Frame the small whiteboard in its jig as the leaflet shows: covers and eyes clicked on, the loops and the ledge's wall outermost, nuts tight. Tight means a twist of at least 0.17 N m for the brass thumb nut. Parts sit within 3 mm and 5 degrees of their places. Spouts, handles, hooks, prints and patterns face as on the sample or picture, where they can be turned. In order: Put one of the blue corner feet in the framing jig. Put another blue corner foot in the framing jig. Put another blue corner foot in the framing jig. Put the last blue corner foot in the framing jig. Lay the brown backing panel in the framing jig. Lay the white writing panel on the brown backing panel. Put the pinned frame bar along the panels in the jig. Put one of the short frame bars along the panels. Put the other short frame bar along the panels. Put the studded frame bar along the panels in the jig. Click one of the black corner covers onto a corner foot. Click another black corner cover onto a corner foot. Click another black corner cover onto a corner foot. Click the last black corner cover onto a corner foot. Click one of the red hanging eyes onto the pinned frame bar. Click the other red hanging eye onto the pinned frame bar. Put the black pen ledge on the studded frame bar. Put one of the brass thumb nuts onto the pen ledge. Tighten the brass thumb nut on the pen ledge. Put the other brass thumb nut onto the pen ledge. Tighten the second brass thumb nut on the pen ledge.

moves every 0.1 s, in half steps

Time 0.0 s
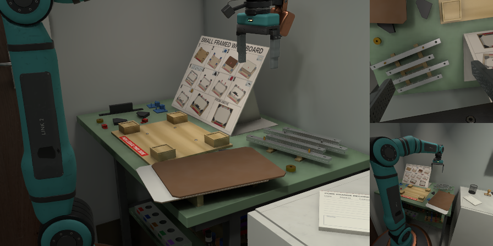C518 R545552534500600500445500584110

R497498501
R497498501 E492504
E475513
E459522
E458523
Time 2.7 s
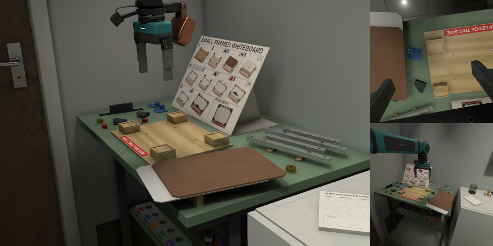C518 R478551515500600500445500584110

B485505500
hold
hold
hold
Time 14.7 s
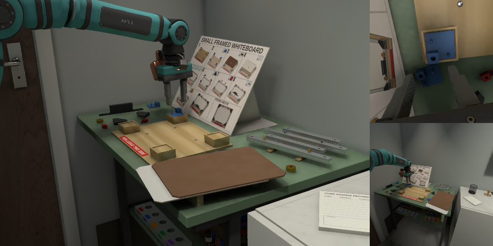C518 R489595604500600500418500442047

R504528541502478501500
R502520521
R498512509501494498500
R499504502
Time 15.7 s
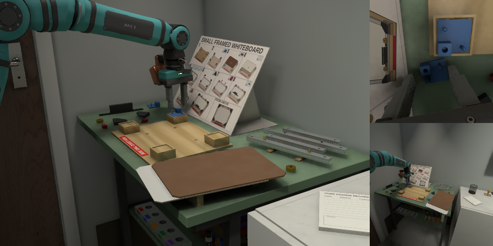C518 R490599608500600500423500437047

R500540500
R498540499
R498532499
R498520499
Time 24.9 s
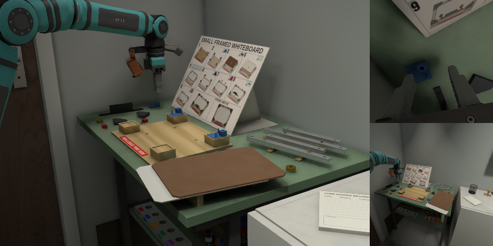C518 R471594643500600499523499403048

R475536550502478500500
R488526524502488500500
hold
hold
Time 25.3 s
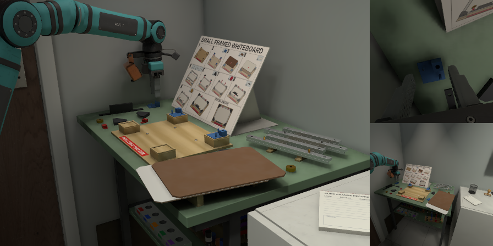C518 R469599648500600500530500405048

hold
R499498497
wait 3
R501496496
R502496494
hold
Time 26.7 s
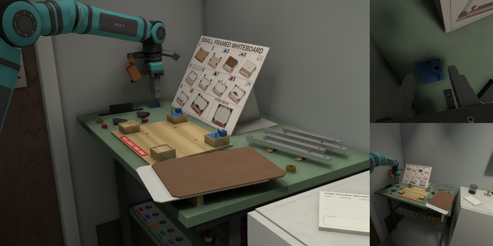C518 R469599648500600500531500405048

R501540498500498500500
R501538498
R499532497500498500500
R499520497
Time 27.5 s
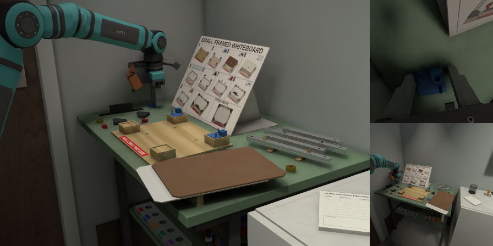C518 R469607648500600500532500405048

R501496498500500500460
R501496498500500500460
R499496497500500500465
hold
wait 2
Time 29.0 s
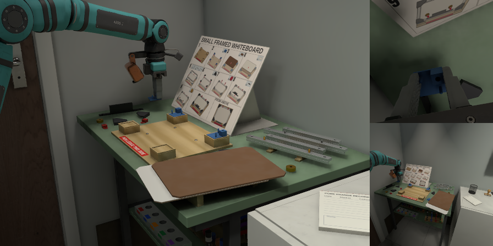C518 R473596633500600500527500404032

R514476346500546500500
R513480345500550500500
R510484343500552500500
R509486344500552500500
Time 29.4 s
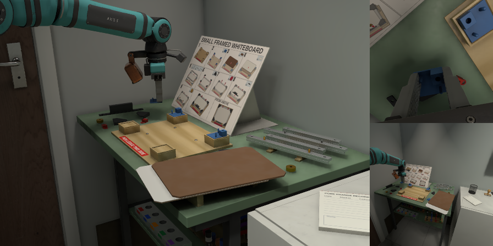C518 R475593610500600501503501400032

R508488344498552500500
R509490343498552500500
R509490344498552500500
R508490344500552500500
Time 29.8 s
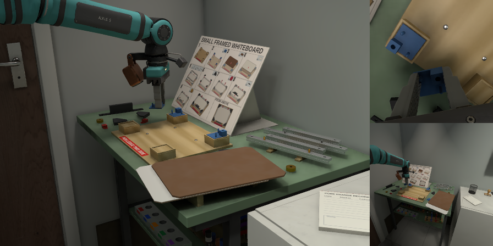C518 R477591586500600501475501403032

R508490343500552500500
R507490344500552500500
R507490344498552501500
R506492345497552499500
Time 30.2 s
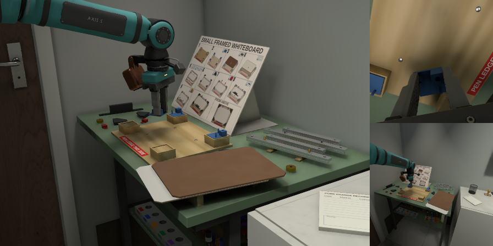C518 R478590562499600501450501413032

R507490345497552499500
R508492345497552499500
R507492344499552498500
R508498347500550500500
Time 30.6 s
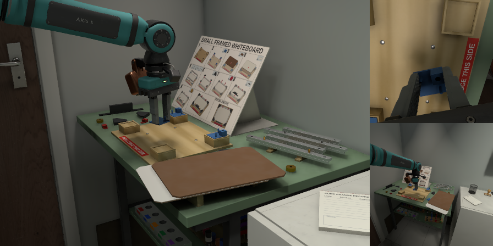C518 R480589539500600501428500431032

R506508361500546500500
R505520382499542502500
R505532416497532500500
R502538449497522501500
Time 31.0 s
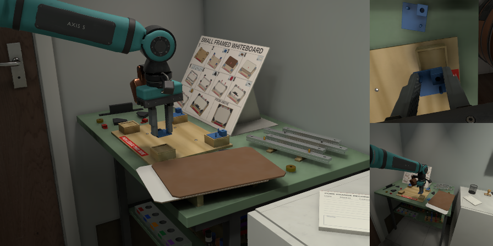C518 R481592519499600501414500449032

R498530476498512499500
hold
hold
hold
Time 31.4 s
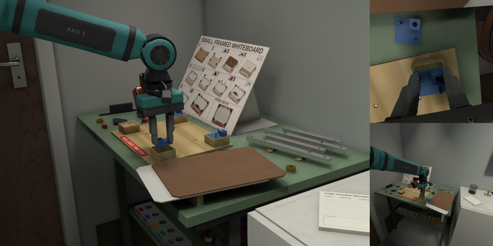C518 R481596516500600501411500454032

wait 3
R499498502
R498498504
hold
R496498503
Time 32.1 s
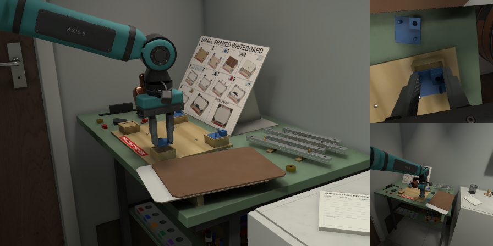C518 R481596517500600501411500454032

hold
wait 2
R498500499
R498504499
R498508499
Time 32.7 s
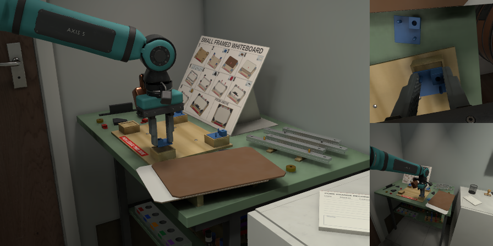C518 R481596517500600501411500454032

R498510499
R498510499
R498510499
R498510499
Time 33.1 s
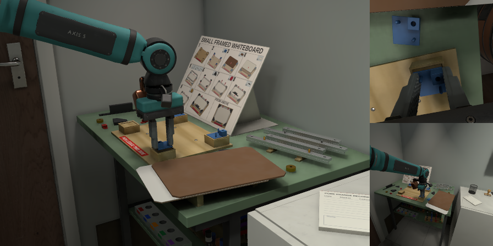C518 R481598516500600501411500454032

R497510501
R497510501
hold
hold
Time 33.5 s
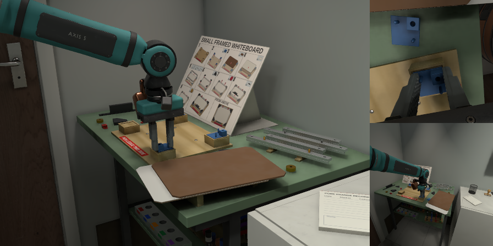C518 R481600516500600501411500454032

hold
R497498501
hold
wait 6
R497498501500500500510
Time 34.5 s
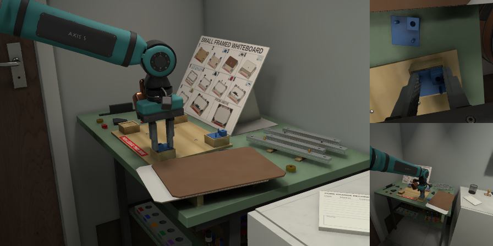C518 R481600516500600500411500453032

R497498501500500500508
hold
hold
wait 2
R498484499500500500507
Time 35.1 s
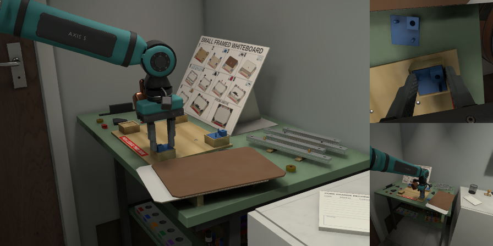C518 R481600517500600500411500453040

R501472498500502500500
R507458490500508500500
R516456482500514500500
R533466461500522500500
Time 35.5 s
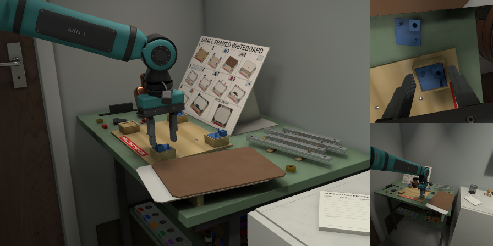C518 R482595516500600500410500456047

R547482445500530500500
R556502435498532499500
R554518436498532499500
R541528451498526499500
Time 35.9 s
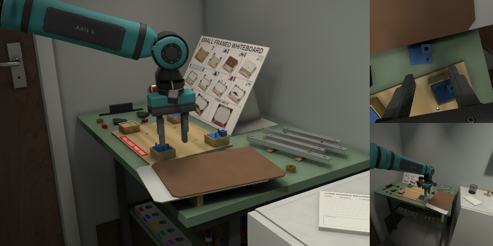C518 R489594507499600500404500471047

R524532468499520498500
hold
R501514494
hold
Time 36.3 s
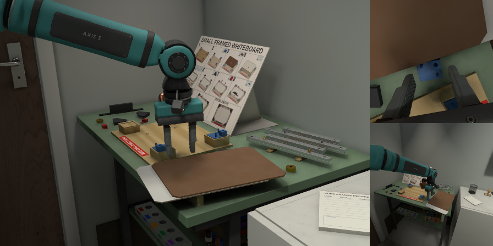C518 R493598503500600500402500479047

R498500500500500500500
hold
hold
R498506502500502500500
R500516502500504500500
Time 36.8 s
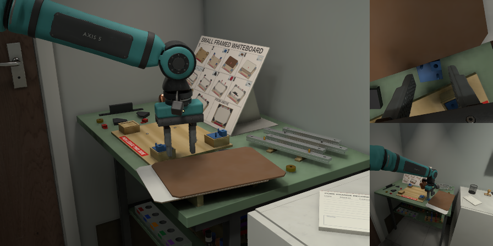C518 R493599503500600500402500479047

R500530502500506500500
R500540500500508500500
R498540500
R498534500
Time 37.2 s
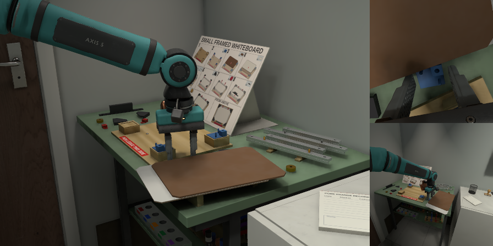C518 R493604503500600500402500483047

R498520500
hold
hold
hold
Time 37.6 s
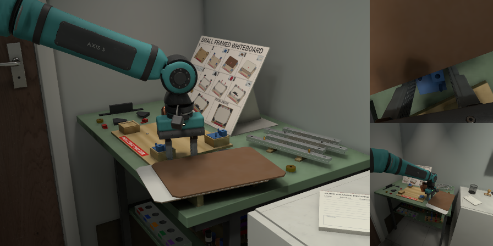C518 R493607503500600500401500483047

hold
R498498502500500500460
R496498501500500500460
R496498501500500500460
R498498500500500498490
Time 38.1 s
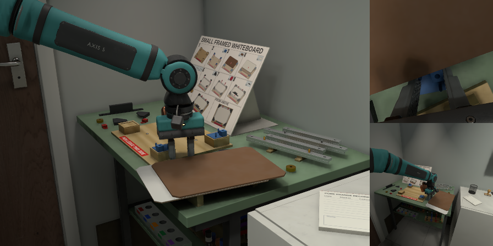C518 R493607503500600500401500483033

R498498500500500498490
R498498500500500500490
hold
hold
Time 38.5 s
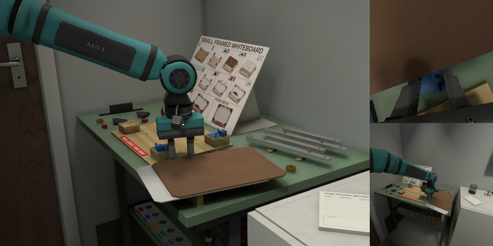C518 R493607503500600500401500483032

hold
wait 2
R503484507
R506468511
R508438512500502498500
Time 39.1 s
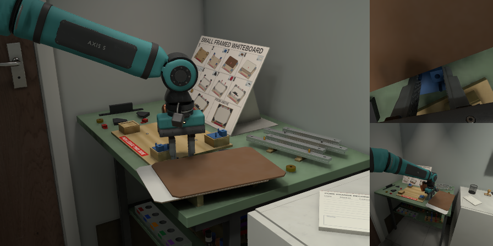C518 R493606503500600500401500483032

R503414509500508498500
R494410513500516500500
R484418524500524500500
R467438548500532500500
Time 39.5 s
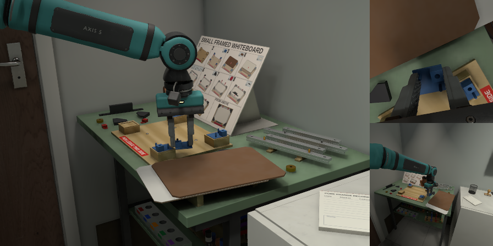C518 R493593506500600500400500491032

R452454573500540500500
R436466594500548500500
R429476607500552500500
R426480612500554500500
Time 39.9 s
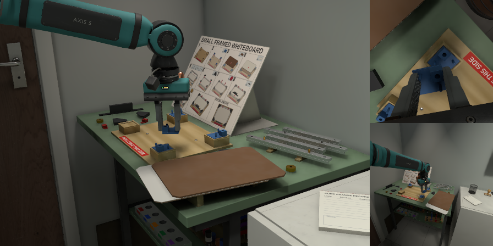C518 R484588520500600499401500516032

R424482615502554500500
R423486616502554500500
R422488615502554499500
R422492615502554499500
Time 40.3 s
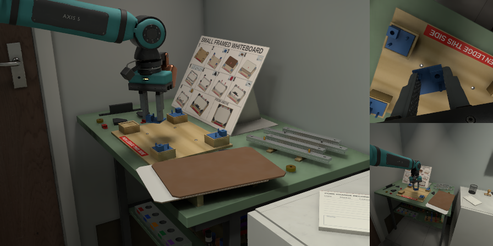C518 R473586537501600499410501544032

R424496615501554502500
R425498615501554502500
R425502613501554502500
R425508614503554500500
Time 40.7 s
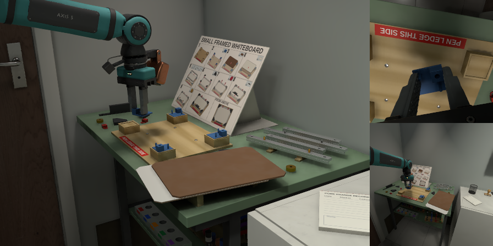C518 R462586555500600499426500567032

R427516612502552499500
R432528602503550500500
R440540589501546501500
R457548562502538501500
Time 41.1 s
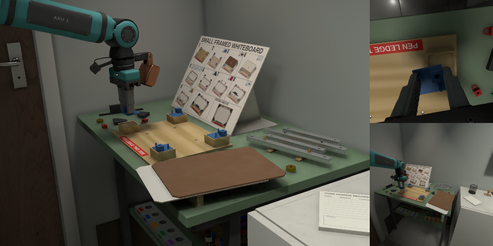C518 R452590571500600500446500584032

R474548538502526501500
R487536518500516500500
R494520506
hold
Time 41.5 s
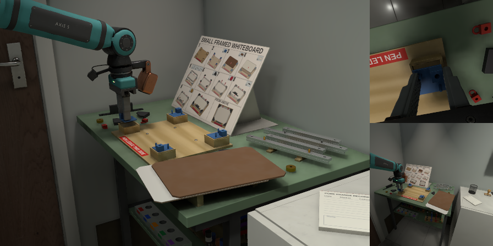C518 R449596574500600500454500589032

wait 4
R499498497
hold
R500498496
hold
hold
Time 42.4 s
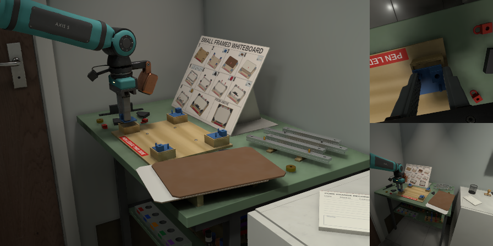C518 R449596574500600500454500589032

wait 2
R498500499
R498504499
R498508499
R498510499
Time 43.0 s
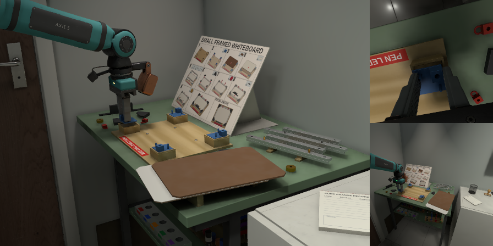C518 R449597574500600500454500589032

R498510499
R498510499
R498510499
R498512499
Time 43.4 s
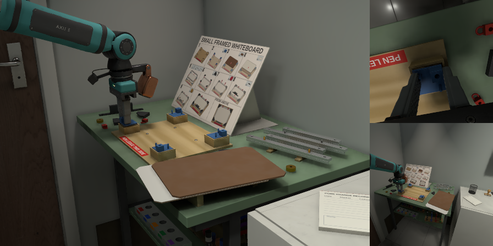C518 R449599574500600500454500589032

hold
hold
hold
hold
R499500497500500500510
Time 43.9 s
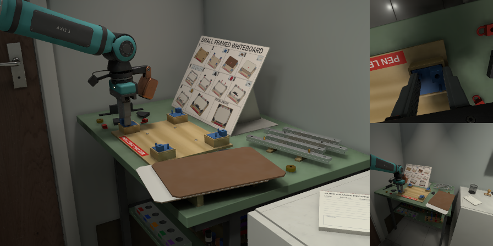C518 R449600574500600500454500589032

R499500497500500500508
hold
hold
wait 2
R500480500500500500510
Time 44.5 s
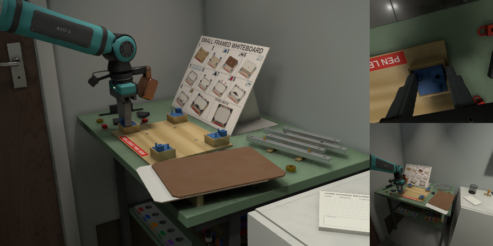C518 R449600574500600500454500589040

R502462496
R514446487
R531444471
R557450451500502500500
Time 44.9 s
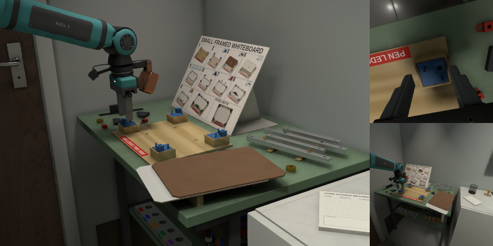C518 R451594572500600500454500589050

R581462430500504500500
R600474414500506500500
R608484407
R612492404500506500500
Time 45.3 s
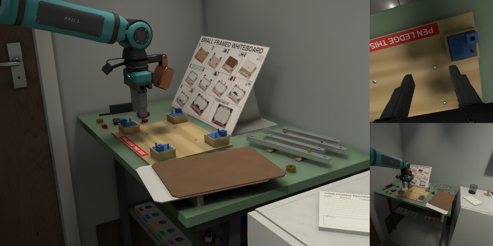C518 R465590561499600500456500590050

R613496401
R614498402499506497500
R613498401
R614498401499506497500
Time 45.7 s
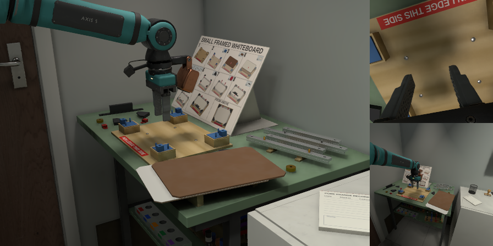C518 R482589547500600500459499591050

R615498401
R614500402498506499500
R613500401
R612500402498506499500
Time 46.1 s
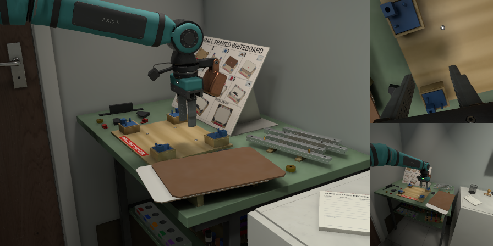C518 R500589532500600500461500592050

R613498402
R614498402500504500500
R613498403500504500500
R612498403498506499500
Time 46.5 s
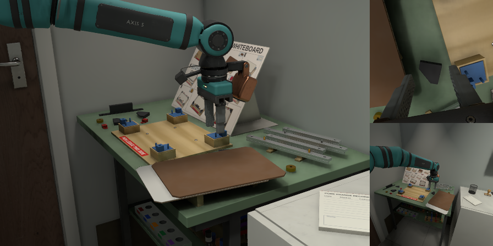C518 R517589517499600500463499593050

R611498404499506497500
R612500404499506497500
R611502405
R603510412498504499500
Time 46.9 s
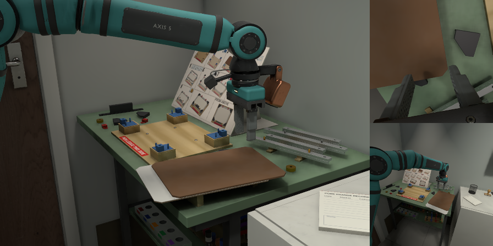C518 R535590502500600500466500594050

R589520424498504499500
R562528446
R538534464
R517524482
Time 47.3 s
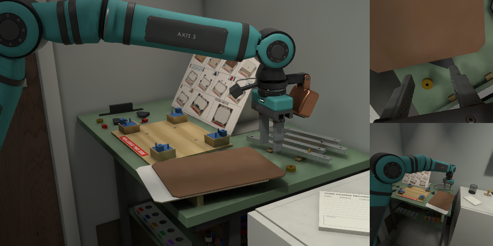C518 R547594492500600500468500595050

R506514494
hold
hold
R497498501
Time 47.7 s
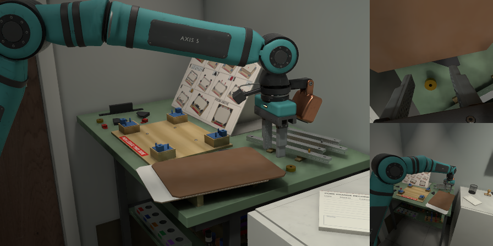C518 R548596491500600500468500595050

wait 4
R495496503
hold
hold
hold
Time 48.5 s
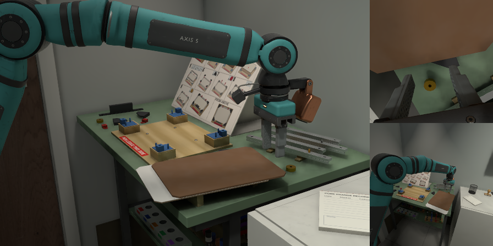C518 R547596491500600500468500595050

hold
R497514501
R497528501
R497530501
R496518501
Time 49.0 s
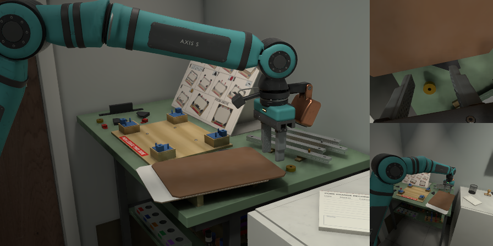C518 R547599492500600500468500595050

R484506497
R473498493
R462496487
R455494485
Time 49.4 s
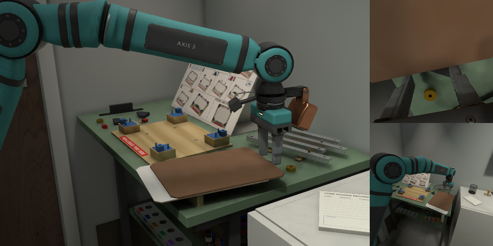C518 R545600491500600500468500595050

R451494483
R448496485
R446494484
R446496484
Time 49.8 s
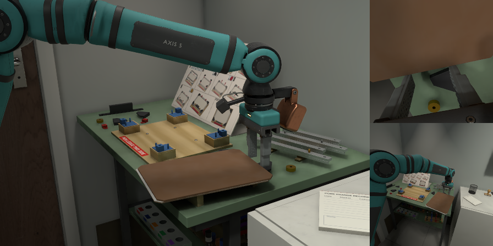C518 R537600488500600500468500595050

R450496485
R458496488
R469496492
hold
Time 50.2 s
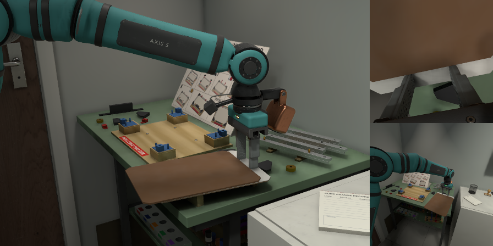C518 R531600486500600500468500595050

hold
hold
hold
R502482501501504498500
R504466501501506496500
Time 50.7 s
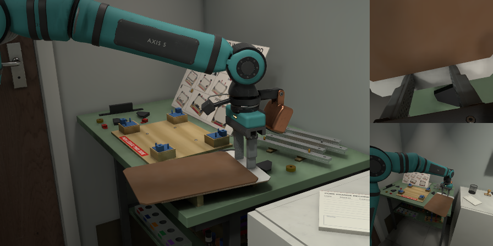C518 R530599486500600500468500595050

R496452499505516491500
R480450496507524485500
R460456488511534478500
R443464482513540475500
